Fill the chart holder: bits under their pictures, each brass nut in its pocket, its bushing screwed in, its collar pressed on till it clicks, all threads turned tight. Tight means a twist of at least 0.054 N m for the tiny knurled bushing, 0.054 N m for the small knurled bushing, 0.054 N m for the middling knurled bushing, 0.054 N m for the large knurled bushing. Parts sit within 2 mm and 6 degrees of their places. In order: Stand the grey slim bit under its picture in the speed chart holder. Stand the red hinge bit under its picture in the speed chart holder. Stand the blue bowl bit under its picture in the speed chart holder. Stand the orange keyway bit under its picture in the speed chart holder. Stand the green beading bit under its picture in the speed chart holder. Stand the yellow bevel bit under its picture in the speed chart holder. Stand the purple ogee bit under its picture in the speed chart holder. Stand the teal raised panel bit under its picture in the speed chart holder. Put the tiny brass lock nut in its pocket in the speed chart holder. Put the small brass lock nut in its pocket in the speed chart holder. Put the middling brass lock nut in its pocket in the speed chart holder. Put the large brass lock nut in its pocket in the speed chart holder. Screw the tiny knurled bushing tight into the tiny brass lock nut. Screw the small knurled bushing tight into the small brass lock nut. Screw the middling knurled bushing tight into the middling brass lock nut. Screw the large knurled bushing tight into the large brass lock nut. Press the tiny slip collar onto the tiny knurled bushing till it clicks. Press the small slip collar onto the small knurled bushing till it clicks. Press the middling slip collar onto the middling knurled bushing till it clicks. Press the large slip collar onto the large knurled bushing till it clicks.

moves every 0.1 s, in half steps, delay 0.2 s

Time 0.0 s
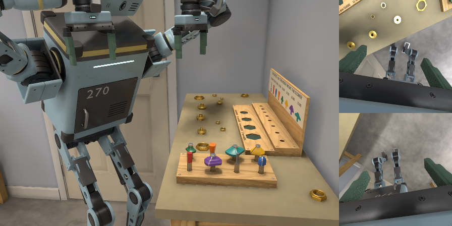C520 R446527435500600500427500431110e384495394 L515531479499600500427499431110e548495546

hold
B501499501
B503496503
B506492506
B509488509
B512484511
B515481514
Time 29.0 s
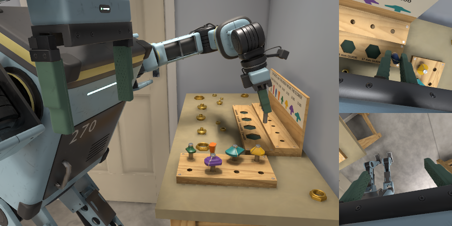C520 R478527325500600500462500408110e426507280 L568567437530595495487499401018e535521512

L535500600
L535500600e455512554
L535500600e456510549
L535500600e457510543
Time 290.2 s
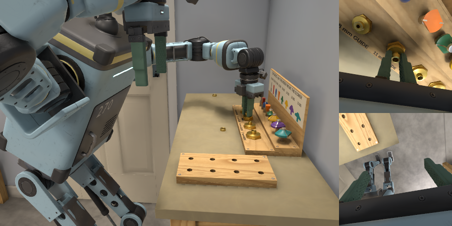C520 R491527375500600500475500403110e446507322 L569590490501600500539500408016e530535556

L499506498
L500506497500498500500
L500506497
L500506500
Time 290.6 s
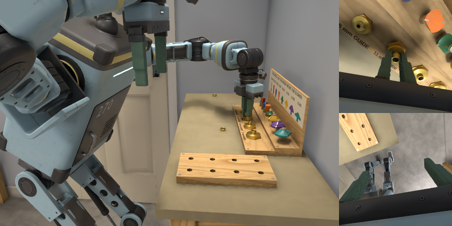C520 R491527375500600500475500403110e446507322 L569591490501600500540500408016e530535556

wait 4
L500504500
hold
hold
L502506499
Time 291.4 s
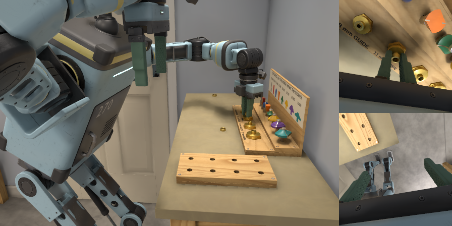C520 R491527375500600500475500403110e446507322 L569591490502600500540500408016e530535556

L500506497
hold
L499504498
L497504500
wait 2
L498506501
L498506504
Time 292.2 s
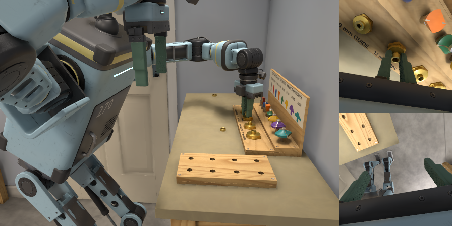C520 R491527375500600500475500403110e446507322 L569591490502600500540500408016e530535556

L500504503501500502500
L502504503
L504506502
L506506501
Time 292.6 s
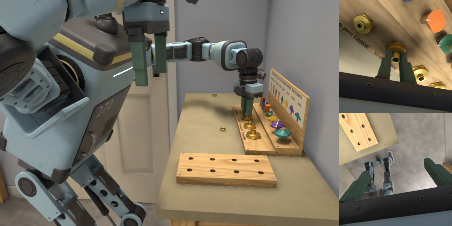C520 R491527375500600500475500403110e446507322 L569591490502600500540499408016e529535556

L504506499
L503506498
L502506496
L504504495
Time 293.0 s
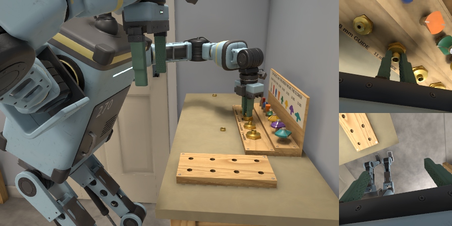C520 R491527375500600500475500403110e446507322 L570591490501600500540500408016e530535556

L501504494
L500506493
L499504491
L497504492
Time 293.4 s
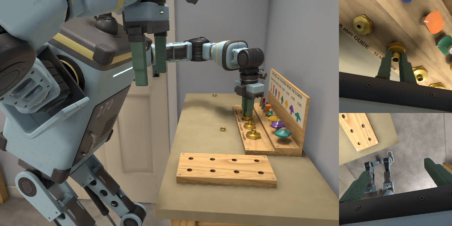C520 R491527375500600500475500403110e446507322 L570591490501600501540501409016e530535555

L497504492
hold
L497504495
L495504496
L494504499
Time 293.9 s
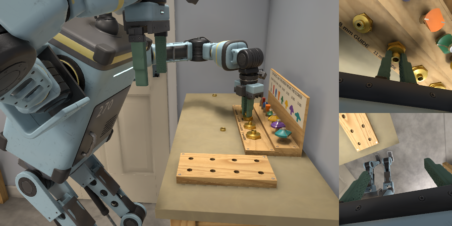C520 R491527375500600500475500403110e446507322 L569591490502600502541501409016e530535555

hold
L501504502
L503504500
hold
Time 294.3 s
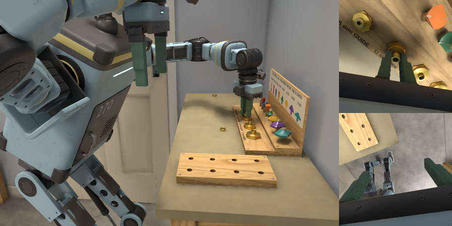C520 R491527375500600500475500403110e446507322 L568591490501600501540500408016e530535556

L503506500
hold
L500506500
L500506500500500500500
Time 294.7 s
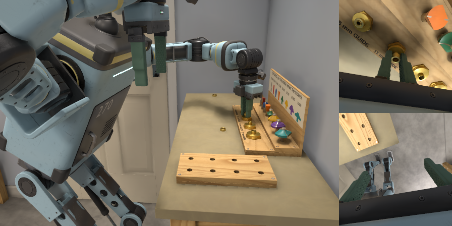C520 R491527375500600500475500403110e446507322 L568591490501600500540500408016e530535556

hold
hold
L500504500
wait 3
L500506500
hold
L499504498
hold
L497506502
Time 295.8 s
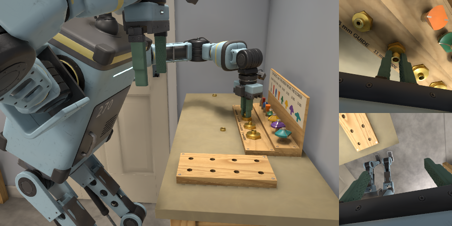C520 R491527375500600500475500403110e446507322 L568591490501600500540500408016e530535556

hold
L500504503
hold
L501506502501500502500
